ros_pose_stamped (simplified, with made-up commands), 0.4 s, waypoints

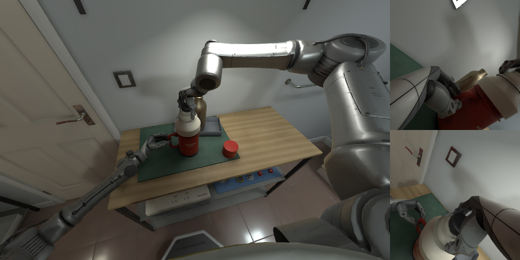R 600 -74 1132, -1 2 -100, 93 37 -1, 62, tips 12 12 134, 26 90 135, 7 90 135, -12 83 132. L 600 34 964, 1 -100 0, -100 -1 0, 8, tips 16 -37 133, 29 -61 135, 5 -62 135, -11 -62 131. Base. Head -11 46. Camera 135 -16 1498, 68 -14 -72, -19 -98 0
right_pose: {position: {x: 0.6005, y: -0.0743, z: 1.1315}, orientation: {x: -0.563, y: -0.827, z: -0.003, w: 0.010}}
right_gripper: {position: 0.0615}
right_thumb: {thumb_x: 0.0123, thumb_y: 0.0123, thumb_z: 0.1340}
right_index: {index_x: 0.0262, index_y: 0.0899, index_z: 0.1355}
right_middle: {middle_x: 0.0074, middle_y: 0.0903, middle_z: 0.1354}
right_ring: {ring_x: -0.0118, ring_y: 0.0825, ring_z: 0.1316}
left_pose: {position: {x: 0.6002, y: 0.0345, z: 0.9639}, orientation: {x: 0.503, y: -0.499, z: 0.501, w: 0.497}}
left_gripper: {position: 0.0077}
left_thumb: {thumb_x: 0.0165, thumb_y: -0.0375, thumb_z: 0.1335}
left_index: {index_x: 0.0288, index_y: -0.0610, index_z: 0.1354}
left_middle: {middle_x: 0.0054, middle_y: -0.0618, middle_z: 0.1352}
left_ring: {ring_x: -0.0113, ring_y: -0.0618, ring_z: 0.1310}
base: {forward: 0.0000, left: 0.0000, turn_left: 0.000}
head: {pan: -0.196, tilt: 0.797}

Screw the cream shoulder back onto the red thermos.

right_pose: {position: {x: 0.6008, y: -0.0742, z: 1.1297}, orientation: {x: -0.836, y: -0.548, z: 0.005, w: 0.009}}
right_gripper: {position: 0.0468}
right_thumb: {thumb_x: 0.0133, thumb_y: 0.0564, thumb_z: 0.1221}
right_index: {index_x: 0.0231, index_y: 0.0610, index_z: 0.1304}
right_middle: {middle_x: 0.0069, middle_y: 0.0741, middle_z: 0.1324}
right_ring: {ring_x: -0.0118, ring_y: 0.0824, ring_z: 0.1315}
left_pose: {position: {x: 0.6002, y: 0.0351, z: 0.9647}, orientation: {x: 0.502, y: -0.498, z: 0.501, w: 0.498}}
left_gripper: {position: 0.0000}
left_thumb: {thumb_x: 0.0145, thumb_y: -0.0765, thumb_z: 0.1135}
left_index: {index_x: 0.0216, index_y: -0.0408, index_z: 0.1256}
left_middle: {middle_x: 0.0057, middle_y: -0.0496, middle_z: 0.1302}
left_ring: {ring_x: -0.0118, ring_y: -0.0533, ring_z: 0.1274}
base: {forward: 0.0000, left: -0.0001, turn_left: 0.000}
head: {pan: -0.195, tilt: 0.796}
